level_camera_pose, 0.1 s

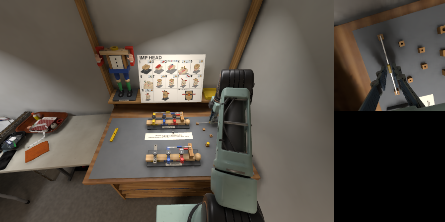R 322 675 624, 0 100 -1, 2 -1 -100, 19. Base. Camera 1587, 0 68 73, 100 0 0
R580669406500600499502499400019 B500500500

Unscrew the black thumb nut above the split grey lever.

R580668406
